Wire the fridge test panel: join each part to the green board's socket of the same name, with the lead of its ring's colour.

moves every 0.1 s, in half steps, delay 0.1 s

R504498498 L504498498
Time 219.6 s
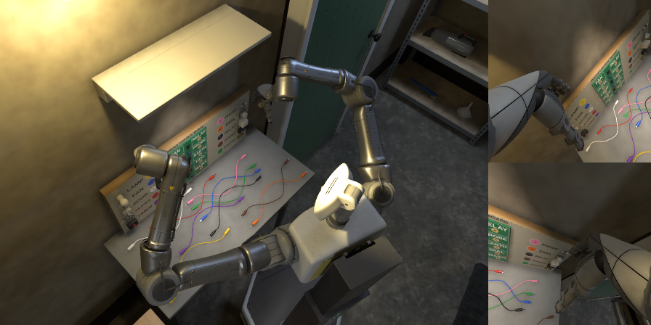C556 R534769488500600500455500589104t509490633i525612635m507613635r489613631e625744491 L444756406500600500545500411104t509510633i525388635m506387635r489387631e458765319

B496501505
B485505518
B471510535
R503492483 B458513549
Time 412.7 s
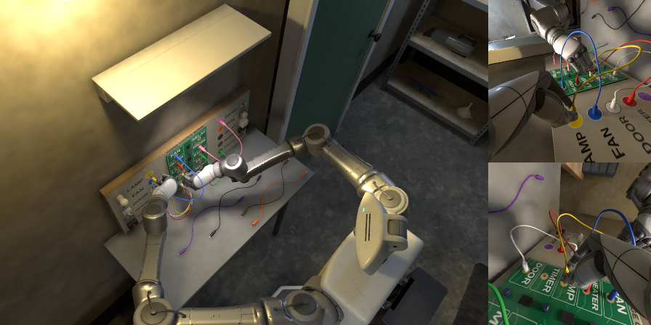C556 R461829445428549550443500418000t517539635i518561636m507549567r489547560e592783464 L438801422441548565426500433000t516462635i517440637m507451568r488453560e462756289

R499498502 L500498504497500501500t505488496
R497498505 L499498506497502501500t505488497
R496498507499502497500 L498498508498502499500t505488497
R497496505 L496500507t505488497
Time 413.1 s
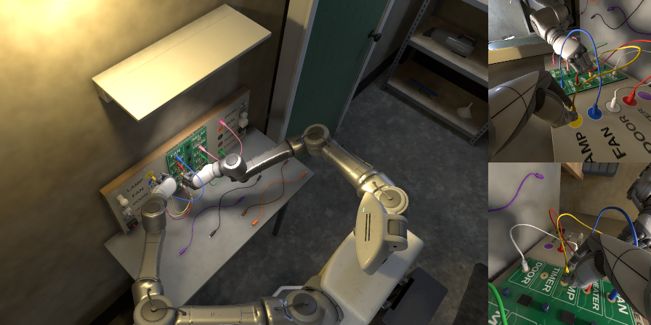C556 R460829445429549550443500418000t517539635i518561636m507549567r489547560e592783463 L437802423442549565425499434001t516462634i517440637m507451568r488453560e462755291

R497496505 L497498505t505488496
R497496505 L498498503t505488496
R499496506 L499496506t505488496
R499498506 L499496506t505488497
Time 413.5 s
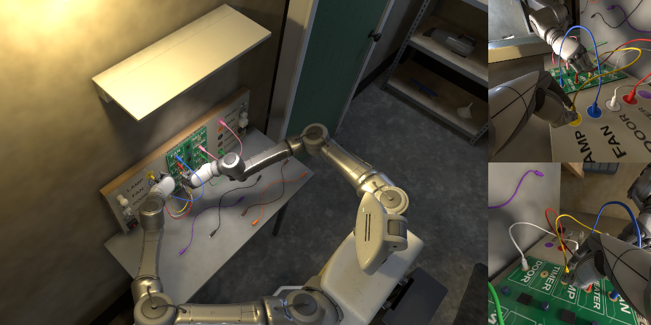C556 R459829446429550550442500418000t517539635i518561636m507549567r489547560e590782463 L436802424442549565425499434000t516462634i517440637m507451568r488453560e462755292

R499498506t501513496i501487495m500500501 Lt505488497
Rt502515495i502485494 Lt505487496i502514495
Rt502517495i503483494 Lt506485495i503516495
Rt502519493i503482493 Lt506482494i503518494
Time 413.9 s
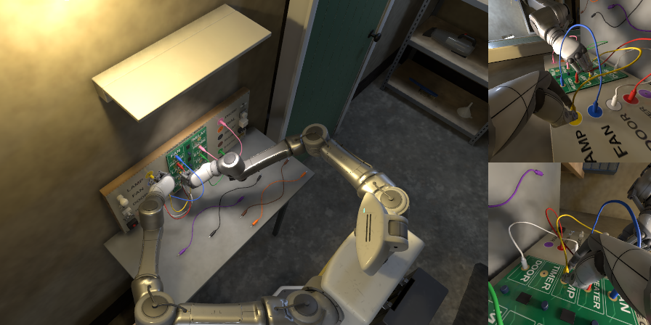C556 R458829446429550550442500418000t517539635i518561636m507549568r489547560e590782463 L436801424442549565425499434000t516462634i517440637m507451568r488453560e462755293

R500498504t502522492i503479491 L501500503t506480493i504521492
R496498507t503523492i503478491 L497500505t506478492i504524490
R493498512t502522492 L492498509t506478492i503524490
R491498515t503522492i504479491 L491498511t506478492i501524490
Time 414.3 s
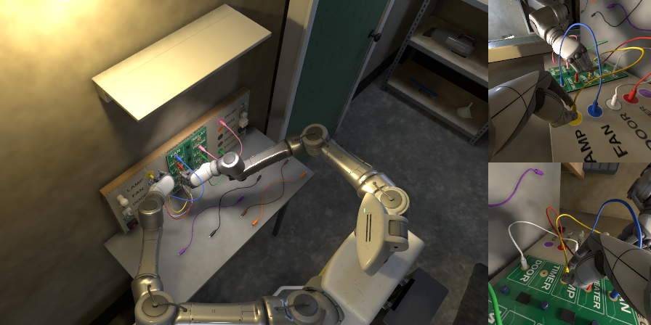C556 R458829447429550550442500418000t517539635i517561636m507549568r489547560e590782462 L435802425442549565425499434000t517461634i519440637m507451568r488453560e462755294

R489500514t502522492 L491500511t506478492i503523491
Rt503522492 Lt507478492
Rt502521492i502479491 Lt504486496i502516495
R497500510t501513495i500487495m500499503r500498503 L497500505t501497499i500504499
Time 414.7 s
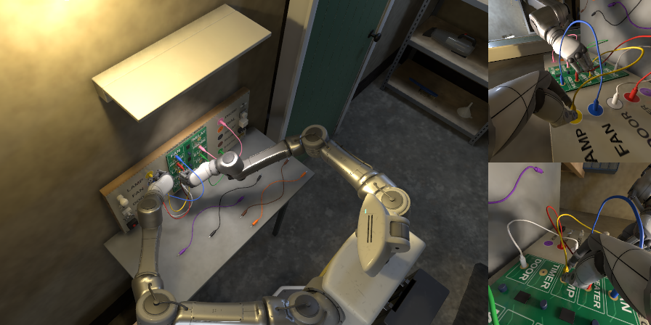C556 R457829447429550550442500418000t517539635i519561636m507549568r489547560e588782462 L434801425442550565425499434000t517461634i518440637m507451568r488453560e462755295

Rt500501498i500500498m500499508r500497507 L500500504t500501500i499500500
R499500509t499495500i499506500r500499508 Li500499500
Rt499494500i499507500r500499507 Lt500500499
Rt499494500i499506500m500500502r500499507 Lt500500499i500499500
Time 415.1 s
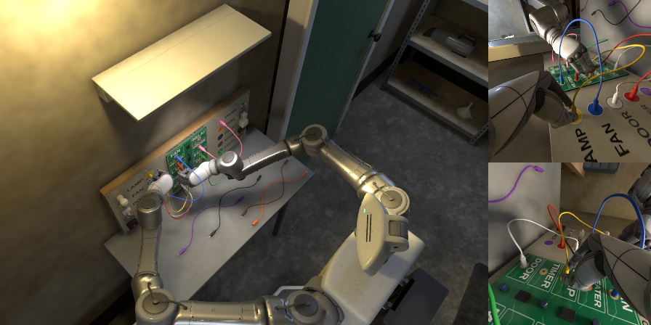C556 R457829448429550550442500418003t516537634i517565635m507548575r489545567e589782462 L434802426442550565425499434002t516464635i518439637m507451568r488453560e462755295

Rt500497500i500503500m500500502r500498507 Lt500502499i500495499
R501498503i500501500m499500502r500499506 Lt499506500i498485499m500501504r500502504
Rt500501500m499500502 Lt499506500i499490497m500501506r501503507
R499500502498500499500i500499500m500500502 Lt499504500i499495499m500501508r501503507
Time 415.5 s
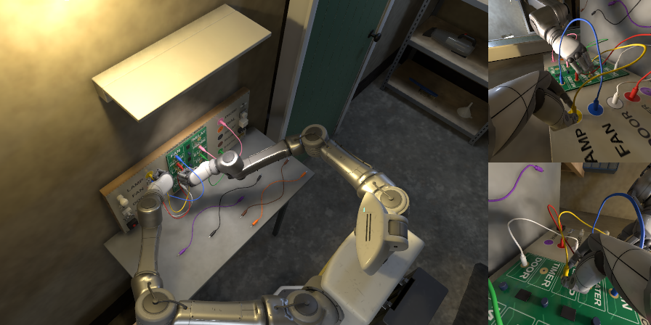C556 R457829448429549550442500418010t516532634i517569635m507548578r489542573e589782462 L434802426442549565425499434010t516468634i517432636m507452570r488455562e462755295

Rr500501502 Lt500499500i500502500r501501506
Rm500500502r500501501 Lm499499504r500500505
Lt501497500i500502500m499500502
R500500500 L504500498m500500502
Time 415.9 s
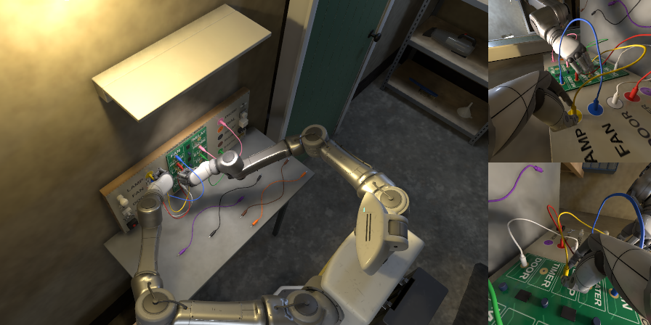C556 R457829448429549550442500418008t516533634i517568635m507548580r489543573e589783462 L434802426442549565425499434011t515469634i517431636m507452577r489457570e462755295

R505500496500506500500r499501501 L509500493502496501500m500500502r500500501
R508502491502512501500 L512500491502492501500m500500502
R510502487502512501500r500501500 L515500490501490503500m500500502
R509502485502512501500r500501500 L515500490501492503500
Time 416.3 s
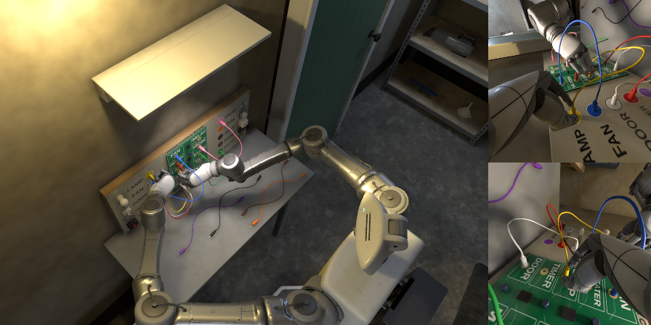C556 R458829447431548554438500421008t516533634i517568635m507548580r489543573e590784462 L435802425440549563428499431009t516467634i517431635m507453579r489457571e462756293

R511502486502512501500 L515500490502492501500
R513500487503510502500r500500499 L515500490502492501500
hold
hold
